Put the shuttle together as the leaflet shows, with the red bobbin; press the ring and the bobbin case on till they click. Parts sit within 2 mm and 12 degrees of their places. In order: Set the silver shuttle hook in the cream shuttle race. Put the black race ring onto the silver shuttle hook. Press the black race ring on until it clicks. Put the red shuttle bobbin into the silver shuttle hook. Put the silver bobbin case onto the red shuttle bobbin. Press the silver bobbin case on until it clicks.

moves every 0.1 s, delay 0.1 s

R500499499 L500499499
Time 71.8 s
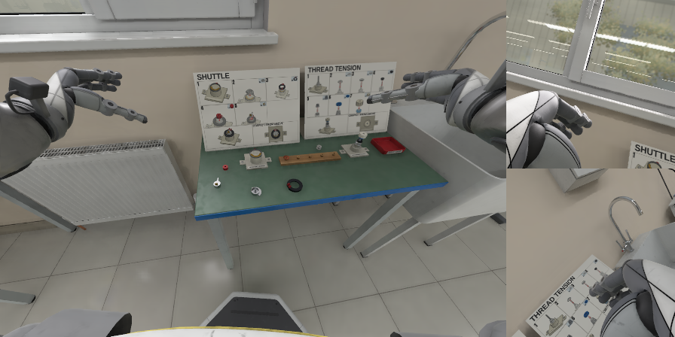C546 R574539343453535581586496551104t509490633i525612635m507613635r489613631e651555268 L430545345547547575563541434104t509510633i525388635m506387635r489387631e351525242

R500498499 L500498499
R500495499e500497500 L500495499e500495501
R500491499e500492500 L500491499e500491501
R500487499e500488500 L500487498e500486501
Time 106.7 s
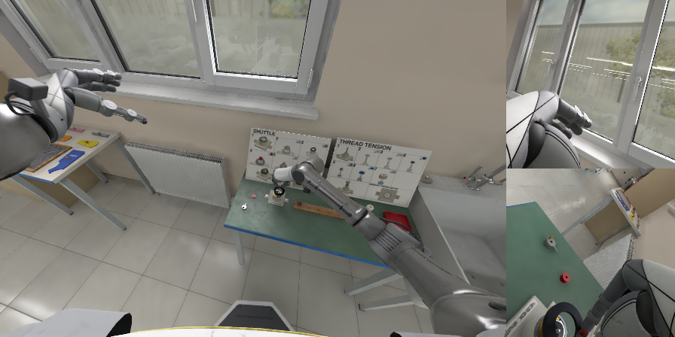C546 R532675386505595530402498522004t516533635i517559636m507548571r489546563e597626291 L430546345547547575563541434104t509510633i525388635m506387635r489387631e352525242

R500506502502504500500
R501502499
hold
hold
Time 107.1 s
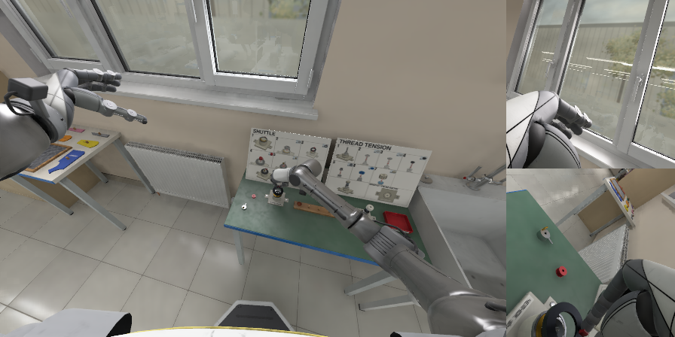C546 R532677386506595531403497525004t516533635i517559636m507548571r489546563e596627291 L430545345547547575563541434104t509510633i525388635m506387635r489387631e352525242

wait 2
R501502500498501501500
R501505500496502502500
R501505500496502502500
R501504500
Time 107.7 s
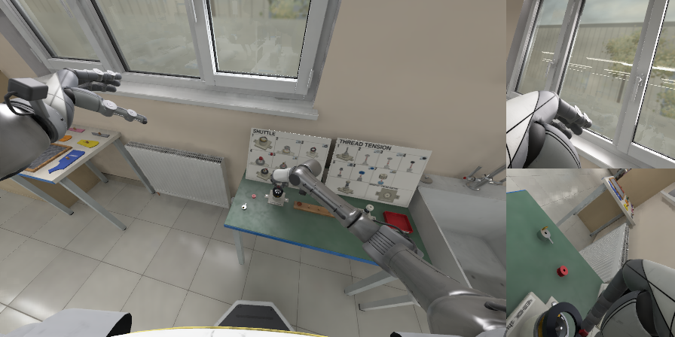C546 R532679387505596527404497527004t516533635i517559636m507548571r489546563e595627291 L430545345547547575563541434104t509510633i525388635m506387635r489387631e352525242

R501505500
R501506499
R500505499
R500503499
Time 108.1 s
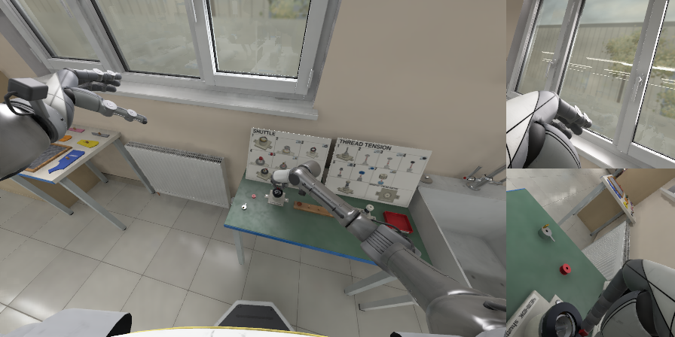C546 R532681387504596526404497527004t516533635i517559636m507548571r489546563e594628291 L430545345547547575563541434104t509510633i525388635m506387635r489387631e352525242

R501501499
R502500499
hold
R501500499
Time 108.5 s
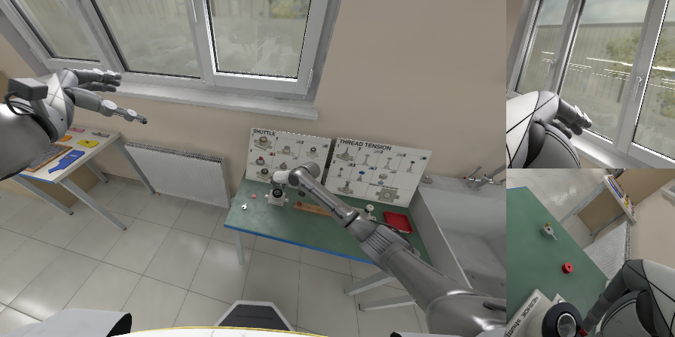C546 R532682387504596526404497527004t516533635i517559636m507548571r489546563e594628291 L430545345547547575563541434104t509510633i525388635m506387635r489387631e352525242

hold
R501500498
hold
hold
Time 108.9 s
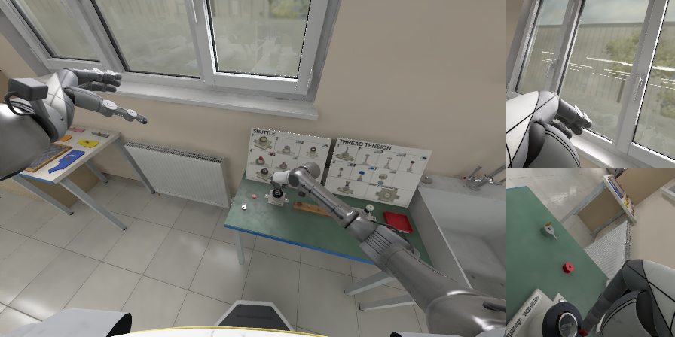C546 R532683387504596527404497527004t516533635i517559636m507548571r489546563e594628291 L430545345547547575563541434104t509510633i525388635m506387635r489387631e352525242

hold
Rt501505499i501495499
Rt500499500i500499500
Ri500501500
Rt500499500
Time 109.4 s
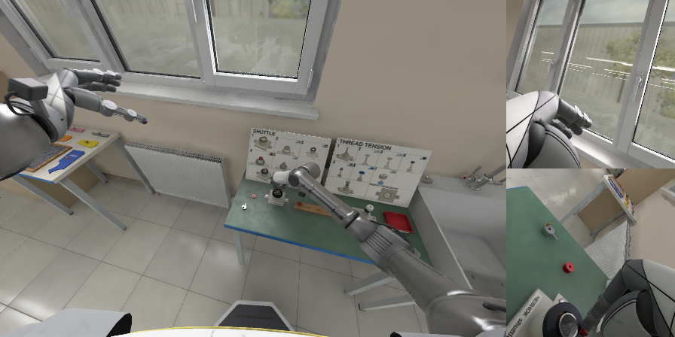C546 R532683387504596527404497527006t515532635i517559637m507548571r489546563e594628291 L430545345547547575563541434104t509510633i525388635m506387635r489387631e352525242

Rt500499500i500502500
Ri500503500
Rt499496499i498511500m500500501
R501500499t499493499i498517497m500499505r500499504
Rt499492499i498525496m500500506r500499505
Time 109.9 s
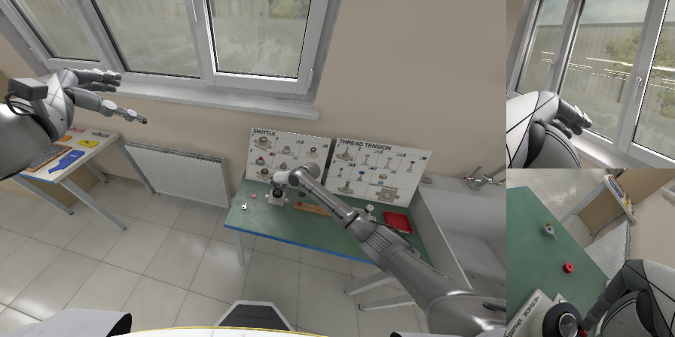C546 R533683387504596527404497527013t515528634i517566636m507548572r489546564e594628291 L430545345547547575563541434104t509510633i525388635m506387635r489387631e352525242

Rt499496500i499513498r500499506
Rt500501500i500501501m500500502r500499504
Ri501493502m500499504r500499503
Rt501503500i501494501m500500502
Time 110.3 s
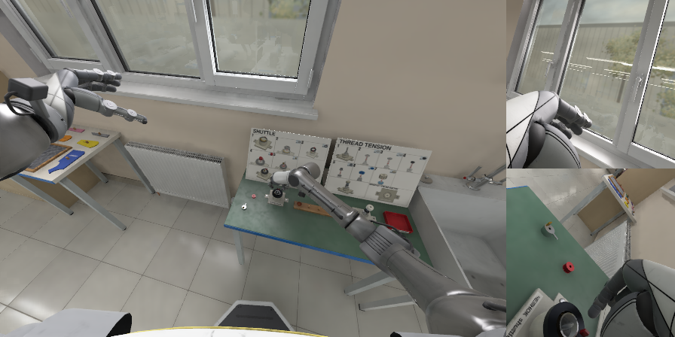C546 R532683387504596526404497527021t514525634i516577635m507547577r489544570e594628291 L430545345547547575563541434104t509510633i525388635m506387635r489387631e352525242

Rt500503500m500500502
Rm500500501
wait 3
R501498499
R501496499
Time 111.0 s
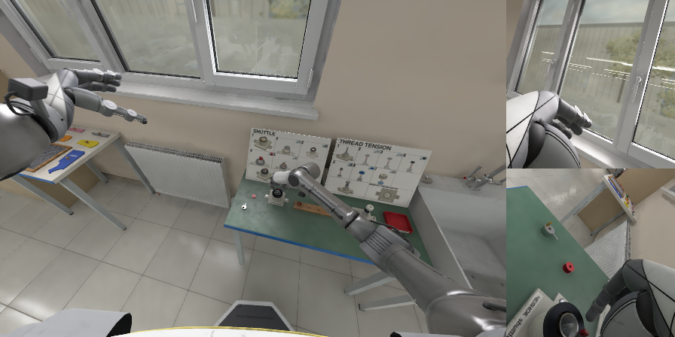C546 R532683387504596526404497527017t515528634i517574635m507547580r489544571e594628291 L430545345547547575563541434104t509510633i525388635m506387635r489387631e352525242

R500496497
R500498494
R500500491
R500499489
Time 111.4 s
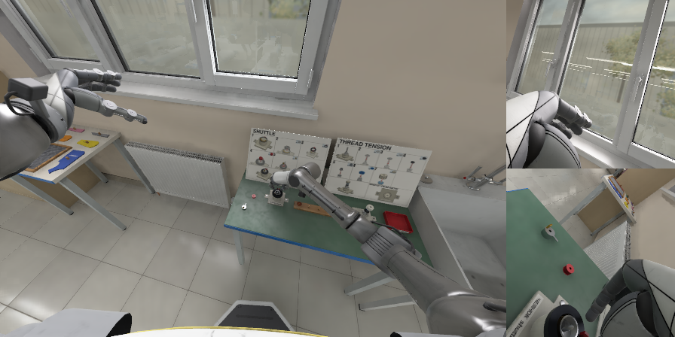C546 R532682385504596527404497527017t515528634i517574635m507547580r489544571e595629290 L430545345547547575563541434104t509510633i525388635m506387635r489387631e352525242

R500500488
R500500490
R500502494
R500504497
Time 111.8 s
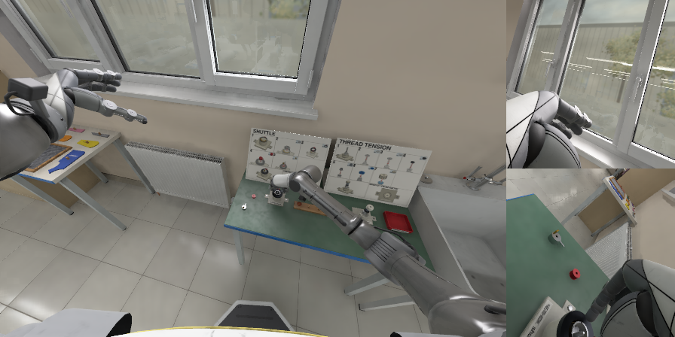C546 R532682381504596527404497527017t515528634i517574635m507547580r489544571e596630287 L430545345547547575563541434104t509510633i525388635m506387635r489387631e352525242

R500505498
R501507498
R501509498t500505499i500495499m500500499r500500499
R501511498t500506499i500494499m500500496r500500497
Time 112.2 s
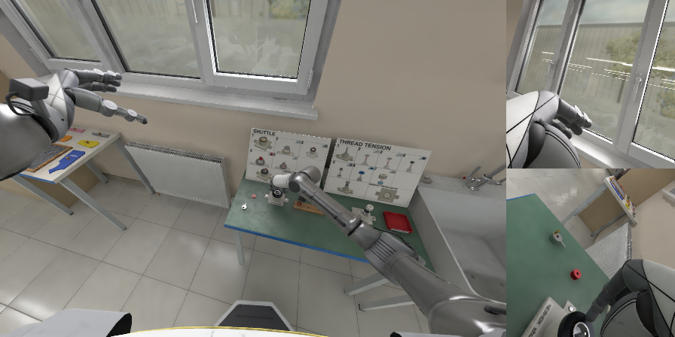C546 R532683382504596527404497527017t515527634i516573635m507547580r489544571e596630288 L430545345547547575563541434104t509510633i525388635m506387635r489387631e352525243

R501512498i501494499
R501511499t500506499m500500497r500500497
R500509499t500506500m500500497r500500497
R500505499499500502500t500505500m500500497r500500497
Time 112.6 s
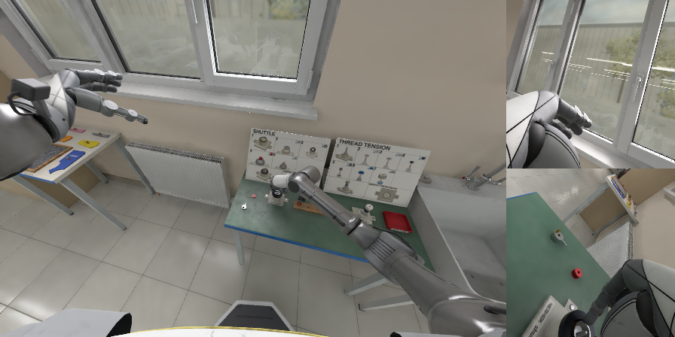C546 R532683382506596527404498527013t515528633i517568634m507547575r489544567e595630288 L430546345547547575563541434104t509510633i525388635m506387635r489387631e352525243

R501502499t500506500m500500497r500500497
R501499501t500500501i499505501m500500503r500500506
R501497504
R502497508r500500506
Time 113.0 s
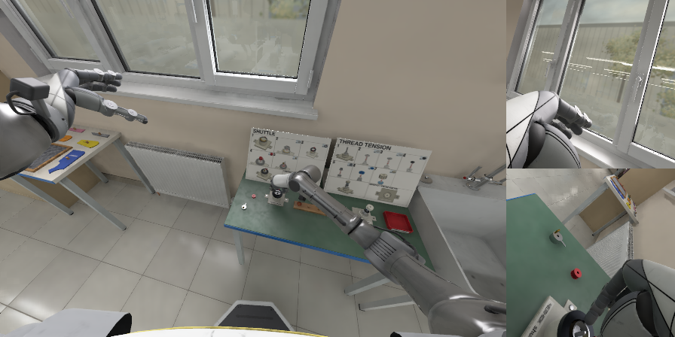C546 R532682382505596526404497527014t515529634i517572635m507547576r489543570e596630288 L430545345547547574563541434104t509510633i525388635m506387635r489387631e352525242

R503498510t500499500m499500502
R503499510m499500502
R503501508m500500502
R502503503m500500502
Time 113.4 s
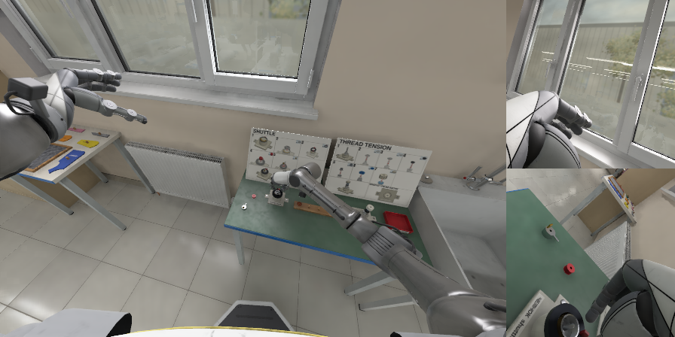C546 R533682386504596526404497527015t515528635i516573635m507547578r489544572e595628291 L430545345547547575563541434104t509510633i525388635m506387635r489387631e352525242

R501502499m500500502
R500500498
hold
hold
Rt501504500i500498500
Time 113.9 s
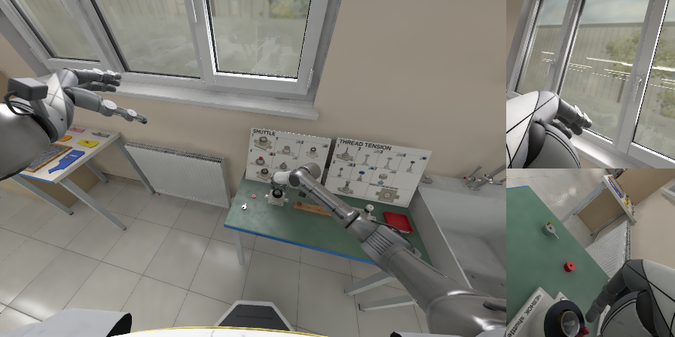C546 R533683387504596526404496527015t515528634i516573635m507546580r489544572e594628291 L430545345547547575563541434104t509510633i525388635m506387635r489387631e352525242

Rt501506500i500496500
hold
Rt501506500i500496500
Rt501506499i500496500
Rt501506499i500496500
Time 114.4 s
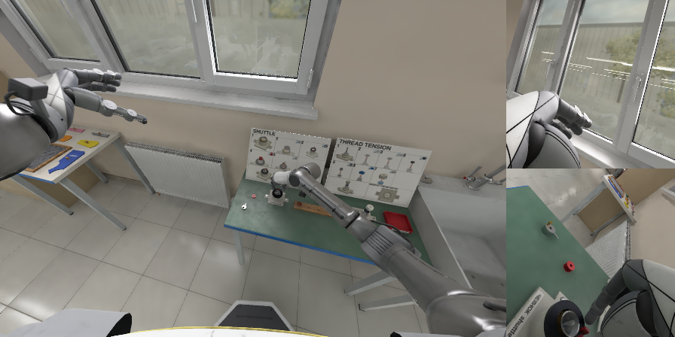C546 R533683387504596526404497527008t516533635i517569635m507547580r489544572e594628291 L430545345547547575563541434104t509510633i525388635m506387635r489387631e352525242

Rt501506499i500495500
Rt500501500i500495500
Ri500495500
Ri501495500
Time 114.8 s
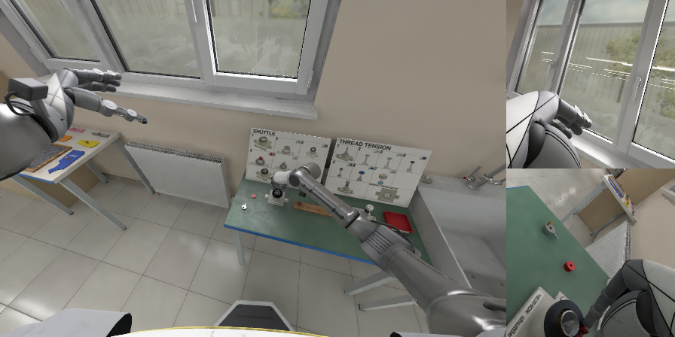C546 R533683387504596526404497527004t516535635i517563636m507547580r489544572e594628291 L430545345547547575563541434104t509510633i525388635m506387635r489387631e352525242

Rt500502500i500498500
Rt501507498i501496498m500500499r500500499
Rt501511497i501494497m500500497r500500497
Rt501510497m500500496
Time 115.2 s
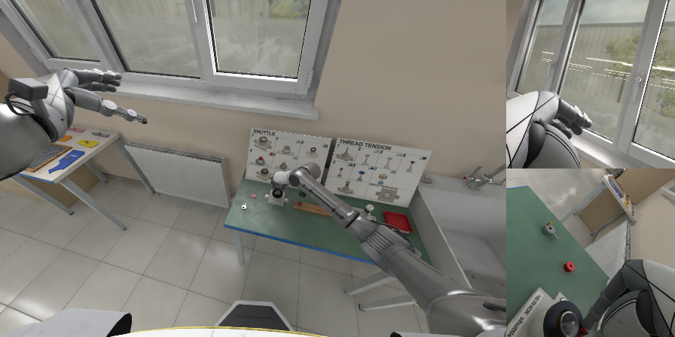C546 R533683387504596526404497527003t516535635i517562635m507547579r489544570e594628291 L430545345547547575563541434104t509510633i525388635m506387635r489387631e352525242

Rt501510498i501492498r500500497
Rt501509498m500500497r500500497
Rt501509498m500500497r500500497
hold
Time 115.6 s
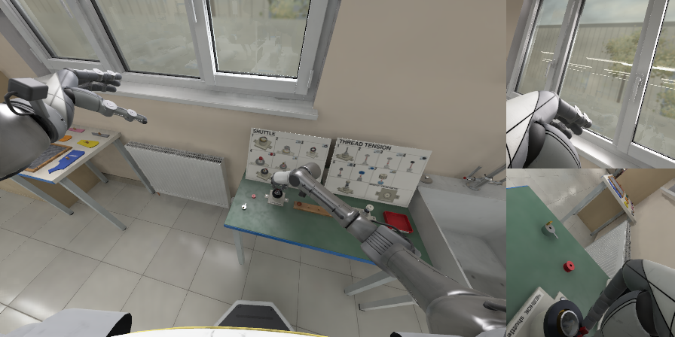C546 R533683387504596526404496527003t516535635i517562636m507547574r489544566e594628291 L430545345547547575563541434104t509510633i525388635m506387635r489387631e352525242

Rm500500497r500501497
hold
Rt501509497m500500497r500501497
R500499499
R500498499
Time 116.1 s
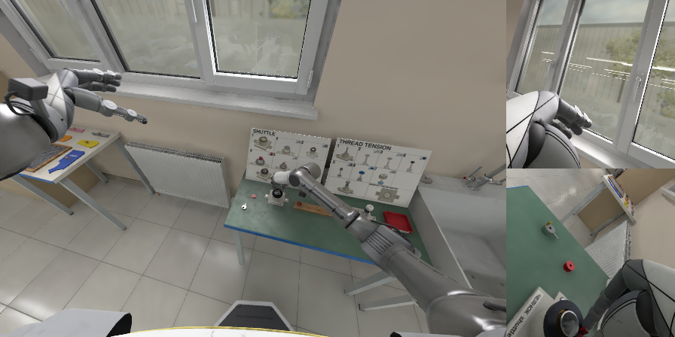C546 R533683387504596526404496527003t516535634i517562636m507547571r489545562e594628291 L430545345547547575563541434104t509510633i525388635m506387635r489387631e352525242

Rt501509498m500501499r500501499
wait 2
Rt501505499i501496499
Rt500500499i500499500m500499500r500499500
R500497499t500499500i500501500
hold
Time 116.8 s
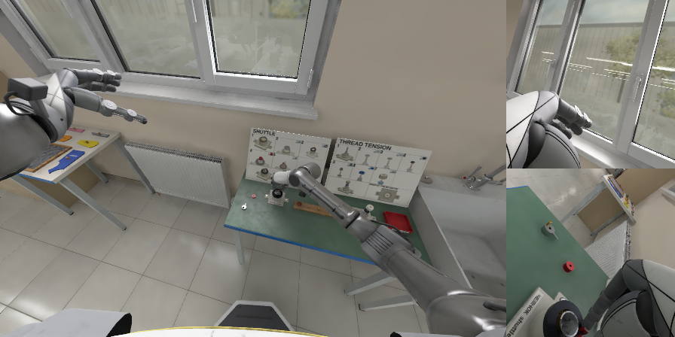C546 R533683387504596526404496527005t516533635i517562636m507547570r489545562e594628291 L430545345547547575563541434104t509510633i525388635m506387635r489387631e352525242

R501497499t500499500i500502500
R501496499
R501492499t499496499i499506500m500500501r500500501
R499487498t499493500i499510500m500499503r500499505
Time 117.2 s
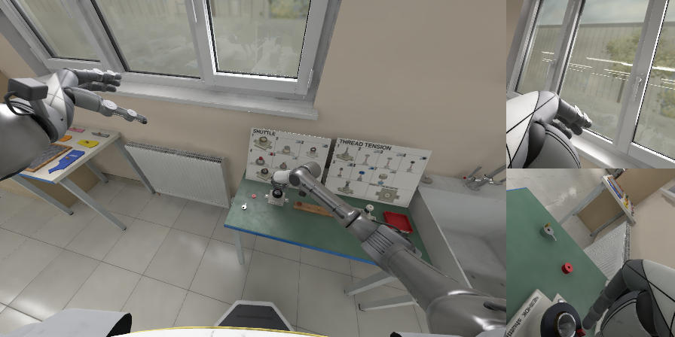C546 R533682387504596526404496527006t516533635i517563636m507547570r489545562e595628291 L430545345547547575563541434104t509510633i525388635m506387635r489387631e352525242

R492479496501500501500t499491500i499512500m500498504r500499506e499501500
R484474493503499502500t498490500i499512500m500500507r500499506e497504498
R472477488505499505500t499490500i500511500r500500505e493508493
R462485484505498507500i500508500e487513490
